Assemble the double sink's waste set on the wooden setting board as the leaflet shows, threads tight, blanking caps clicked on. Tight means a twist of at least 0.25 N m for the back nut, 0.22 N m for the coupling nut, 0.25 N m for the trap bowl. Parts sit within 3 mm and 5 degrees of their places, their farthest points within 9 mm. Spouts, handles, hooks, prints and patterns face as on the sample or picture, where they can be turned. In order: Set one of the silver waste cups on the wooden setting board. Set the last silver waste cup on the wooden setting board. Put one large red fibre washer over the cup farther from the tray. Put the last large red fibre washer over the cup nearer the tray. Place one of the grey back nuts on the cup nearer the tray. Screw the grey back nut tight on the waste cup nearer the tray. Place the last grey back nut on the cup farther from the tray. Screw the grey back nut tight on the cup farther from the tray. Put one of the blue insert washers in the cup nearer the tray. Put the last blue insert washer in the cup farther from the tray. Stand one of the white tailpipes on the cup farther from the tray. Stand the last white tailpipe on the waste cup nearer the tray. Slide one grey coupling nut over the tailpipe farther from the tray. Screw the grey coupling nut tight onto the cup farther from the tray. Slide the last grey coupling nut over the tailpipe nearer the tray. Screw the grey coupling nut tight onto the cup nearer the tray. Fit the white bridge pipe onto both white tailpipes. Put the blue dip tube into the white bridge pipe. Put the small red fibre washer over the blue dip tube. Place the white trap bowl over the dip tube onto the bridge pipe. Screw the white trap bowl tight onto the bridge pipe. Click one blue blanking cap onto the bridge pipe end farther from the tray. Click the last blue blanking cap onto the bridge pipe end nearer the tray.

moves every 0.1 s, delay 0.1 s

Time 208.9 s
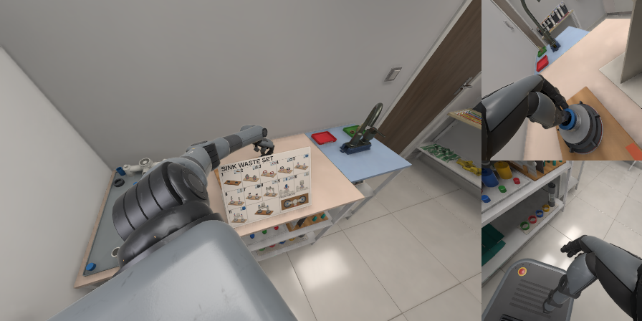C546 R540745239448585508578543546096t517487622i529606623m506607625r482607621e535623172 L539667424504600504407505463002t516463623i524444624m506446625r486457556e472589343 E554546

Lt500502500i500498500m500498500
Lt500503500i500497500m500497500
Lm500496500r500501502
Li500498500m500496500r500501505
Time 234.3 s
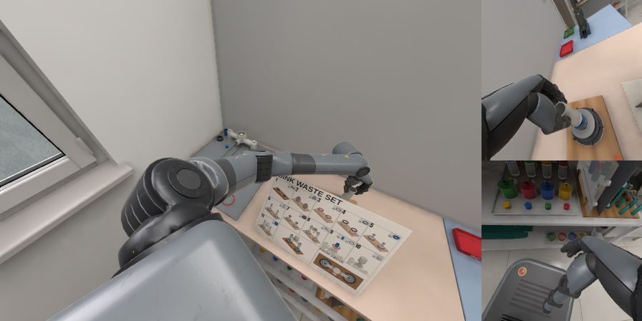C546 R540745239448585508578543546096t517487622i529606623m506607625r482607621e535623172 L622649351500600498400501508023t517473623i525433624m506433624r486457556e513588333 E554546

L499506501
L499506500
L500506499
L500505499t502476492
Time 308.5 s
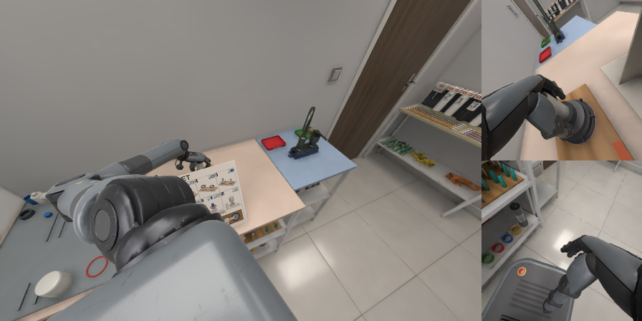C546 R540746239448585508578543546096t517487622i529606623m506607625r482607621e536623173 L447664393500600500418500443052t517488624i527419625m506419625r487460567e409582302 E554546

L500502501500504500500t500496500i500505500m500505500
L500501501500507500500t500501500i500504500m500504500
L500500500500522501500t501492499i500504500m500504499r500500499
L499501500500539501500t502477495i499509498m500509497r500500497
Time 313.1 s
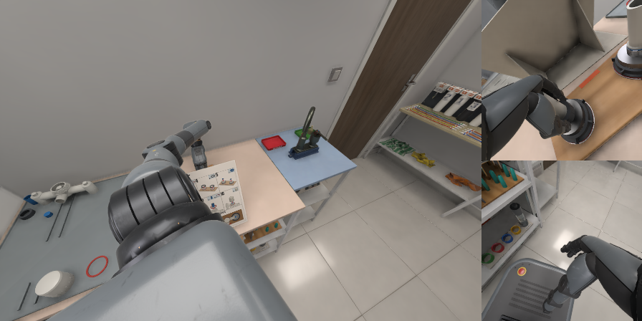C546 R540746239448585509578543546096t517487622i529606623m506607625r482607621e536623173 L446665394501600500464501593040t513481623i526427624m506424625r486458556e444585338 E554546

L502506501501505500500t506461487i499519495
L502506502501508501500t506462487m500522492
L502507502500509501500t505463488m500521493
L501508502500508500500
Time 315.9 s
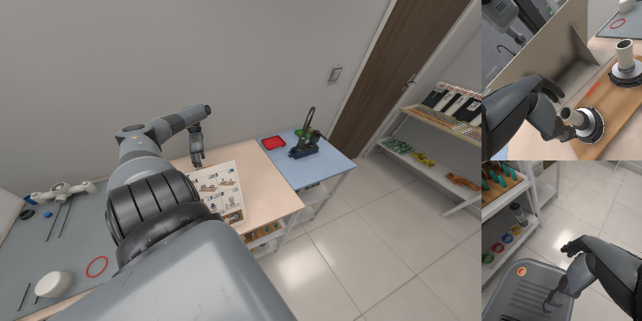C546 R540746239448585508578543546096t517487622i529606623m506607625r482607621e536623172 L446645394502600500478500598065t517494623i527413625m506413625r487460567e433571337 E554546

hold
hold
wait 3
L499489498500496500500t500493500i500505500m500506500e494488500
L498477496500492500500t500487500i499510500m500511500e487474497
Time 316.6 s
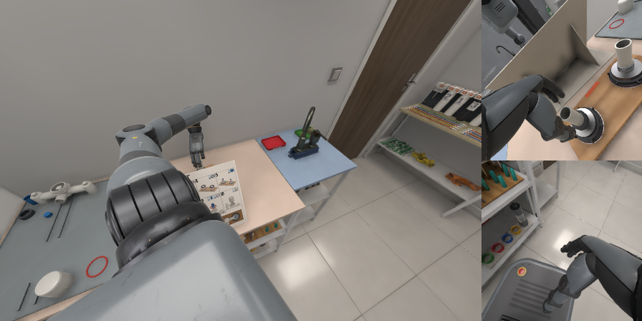C546 R540746239448585508578543546096t517487622i529606623m506607625r482607621e536623172 L446643394502600500477501597063t517493623i527413625m506414625r487460567e432569337 E554546

L497467492500488500500t500487500i499511500m500512500e481467492
L498464489500484500500t500489500i499511500m500512500e479468489
L498463488500483500500t500497500i500502500m500502500e479467486
L498464487499483499500t501483496i499509498m500508497r500500498
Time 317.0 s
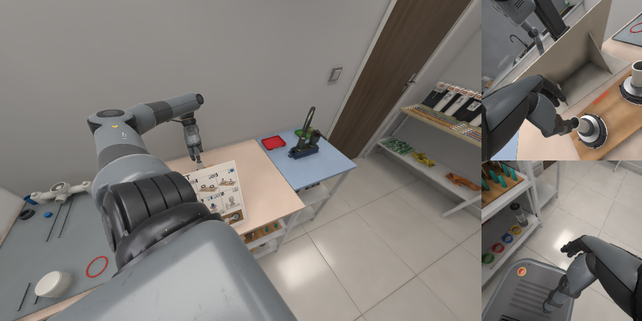C546 R540745239448585508578543546096t517487622i529606623m506607625r482607621e535623172 L445628390501600501456500590037t517480623i526426625m506427625r487460567e423554332 E554546

L499464488499483499500t500499500i500504500m500503500r500500499
L498464488499483499500i500501500m500501500r500500501
L497464488500483500500t501490498i499507499m500506499r500500499e478503473
L496464488500482500500t500501501i500501500m500500501r500500501e479509474
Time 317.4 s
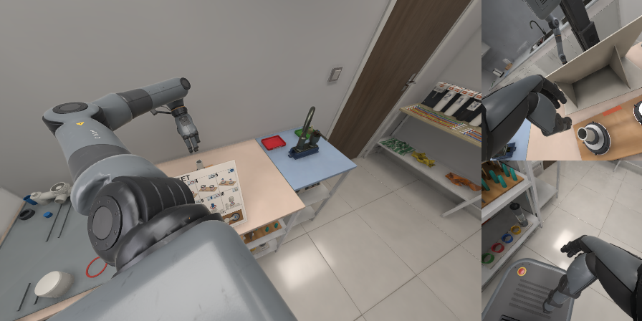C546 R540746239448585508578543546096t517487622i529606623m506607625r482607621e536623172 L445613385502600501435500576028t517475623i526430624m506430624r487460566e413550322 E554546

L496464489499482500500t500493499i500505499m500504499r500500499e483513476
L496465489499483500500t499507502i500497501m500497501r500500501e486513478
L498469490500485500500e489513481
L498475491500488500500e493514486
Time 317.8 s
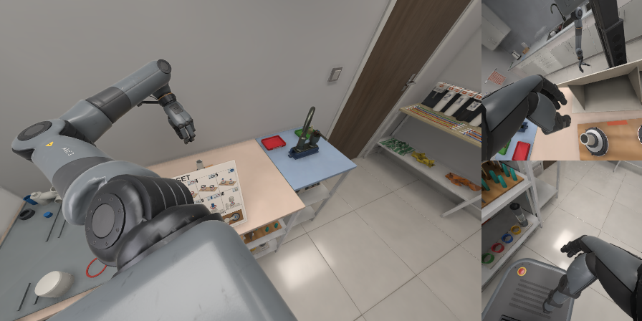C546 R540745239448585508578543546096t517487622i529606623m506607625r482607621e536623172 L443598381501600502418500558027t517474623i525431625m506431624r487460566e407555312 E554546

L499483494499491500500
L499489497499494500500
L500495499
hold
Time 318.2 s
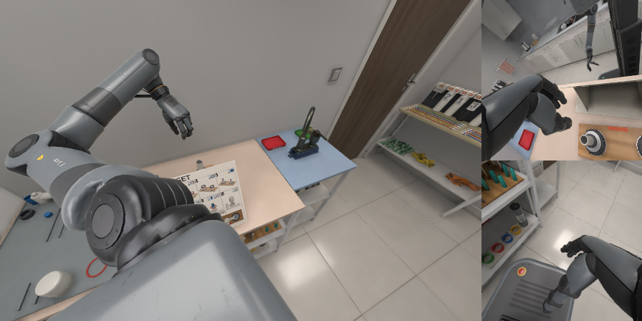C546 R540746239448585508578543546096t517487622i529606623m506607625r482607621e536623173 L443592379501600501413500550029t517476624i526431625m506430624r487460567e406557310 E554546

hold
B499500499
B494500494
B484500485
B472501473
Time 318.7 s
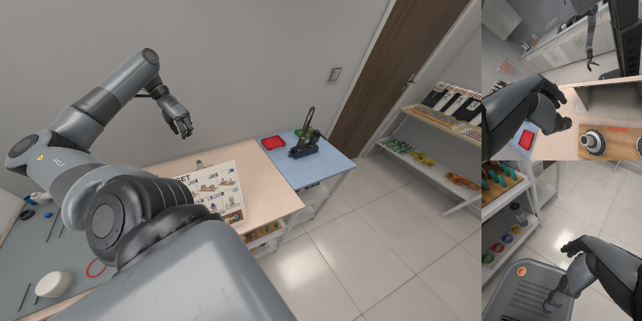C546 R539746239448585508578543546096t517487622i529606623m506607625r482607621e534623171 L443593379501600501413500550029t517476624i526431625m506430624r487460567e405557309 E554546

B460501462
L497499497 B451502454
B444503448
B438503442
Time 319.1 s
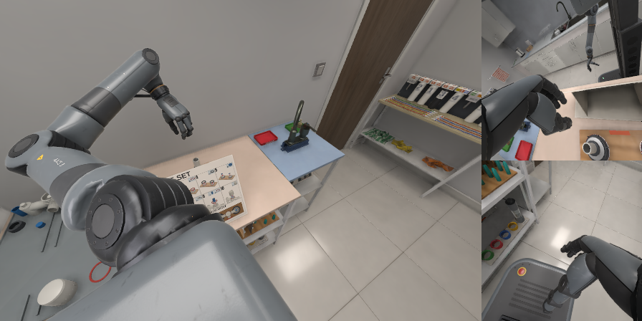C546 R539746239448585508578543546096t517487622i529606623m506607625r482607621e532623170 L443593379501600501413500550029t517476624i526431625m506430624r487460567e405557310 E554546

R500500500 L501500501 B435504440
B434504439
B436504441
B440503446
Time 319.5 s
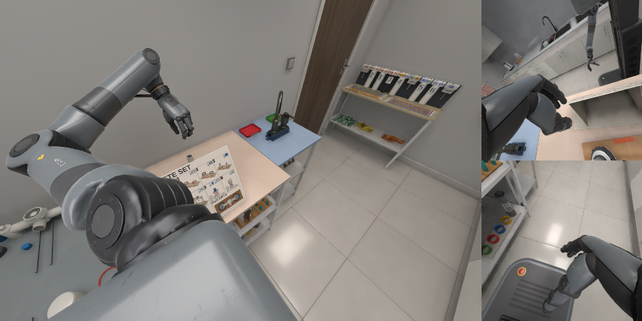C546 R540746239448585508578543546096t517487622i529606623m506607625r482607621e532623170 L444592379501600501413500550029t517476624i526430625m506430624r487460567e405557310 E554546

L500501501 B446503451
L500501502 B454502457
B463502466
B474501477
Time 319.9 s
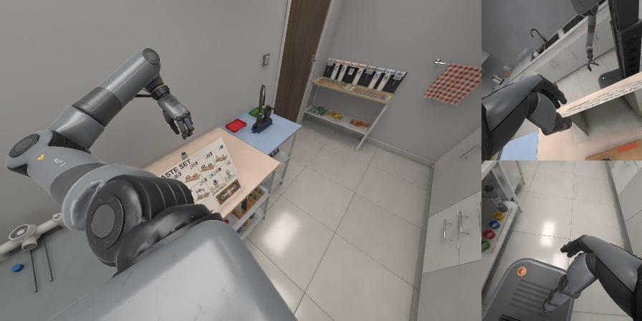C546 R540746239448585509578543546096t517487622i529606623m506607625r482607621e534623172 L444592379501600501413500550029t517476624i526430625m506430624r487460567e406558311 E554546

B485501488
L501501501 B495501499
B500501507
B501501517
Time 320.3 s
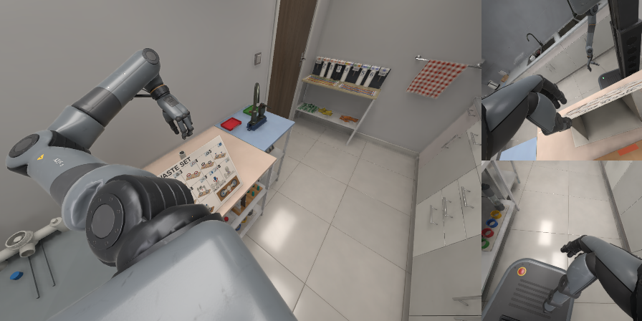C546 R540746239448585509578543546096t517487622i529606623m506607625r482607621e536623173 L443593379501600501413500550029t517476624i526430625m506430624r487460567e406558310 E554546

B501501528
L497499498 B500501538
R499499500 B500501547
B500501556
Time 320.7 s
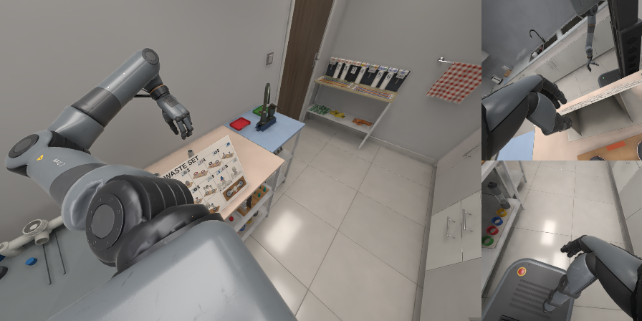C546 R540746239448585508578543546096t517487622i529606623m506607625r482607621e537623173 L443592379501600501413500550029t517476624i526430625m506430624r487460567e404558308 E554546

L500500500 B500501563
B499501569
L499500500 B499501574
R499500500 B500501579
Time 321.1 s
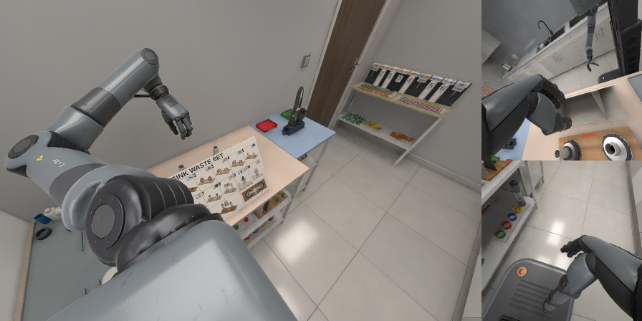C546 R539746239448585508578543546096t517487622i529606623m506607625r482607621e537623174 L442593379501600501413500550029t517476624i526430625m506430624r487460567e403558307 E554546

B500501581
B500501582
B499501581
L501499499500499500500 B499501579
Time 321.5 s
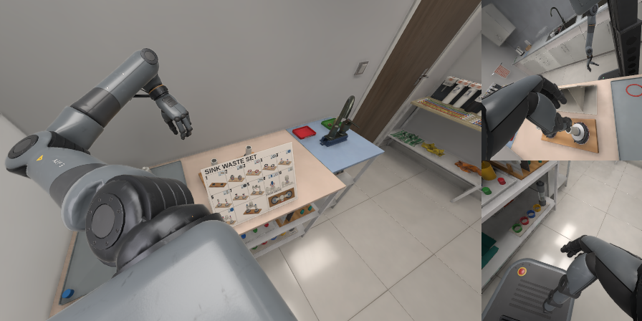C546 R540746239448585508578543546096t517487622i529606623m506607625r482607621e537623174 L442593379501600501413500550029t517476624i526430625m506430624r487460567e403558307 E554546

B499501577
B499501573
B499501567
L501500500 B499501560
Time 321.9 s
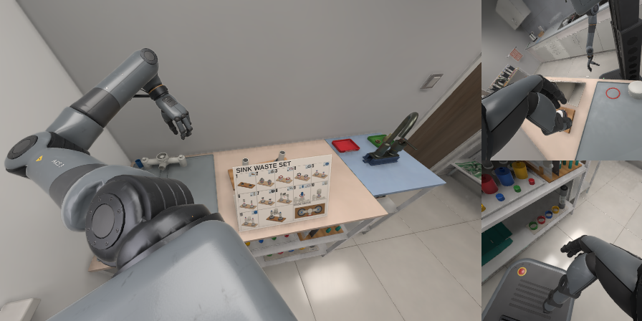C546 R540746239448585508578543546096t517487622i529606623m506607625r482607621e537623174 L442592379501600501413501549029t517476624i526430625m506430624r487460567e404558307 E554546

B499501552
L501500500 B499501543
L501500500 B499501535
L501500500500501500500 B500501525
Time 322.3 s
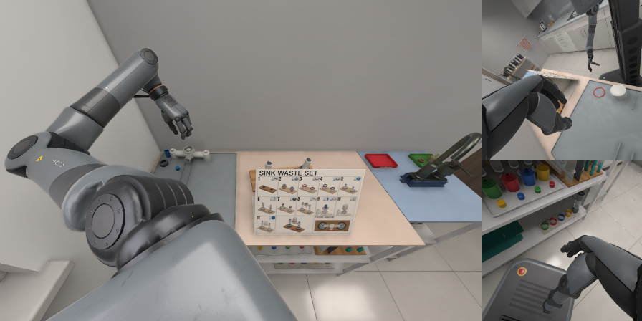C546 R540746239448585508578543546096t517487622i529606623m506607625r482607621e536623173 L443593379501600501413501549029t517476624i526430625m506430624r487460567e405558308 E554546

B500501514
R501500499 L502500501
hold
hold
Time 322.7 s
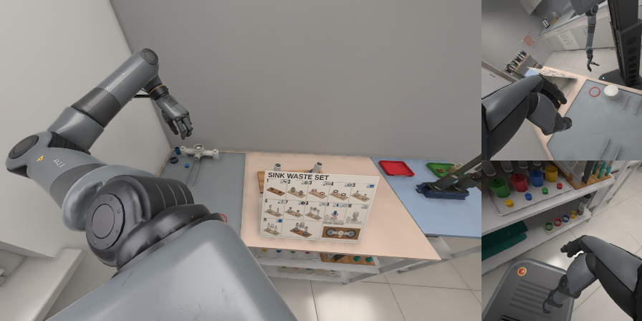C546 R540746239448585508578543546096t517487622i529606623m506607625r482607621e536623172 L443593379501600501413501550029t517476624i526430625m506430624r487460567e406558310 E554546

hold
hold
hold
R500503500e500503500 L500503500
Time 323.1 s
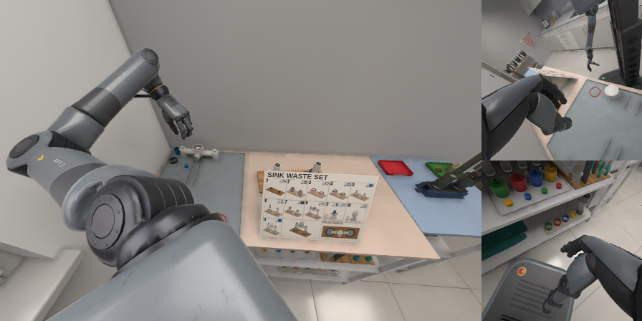C546 R540746239448585508578543546096t517487622i529606623m506607625r482607621e536623173 L443593379501600501413501550029t517476624i526430625m506430624r487460567e406558310 E554546

R500509500e500509500 L500509500e500509500
R500516500e500516500 L500516500e500517500
R500523500e503521503 L500522500e500521500
R500526500e506522505 L500526500e500522499
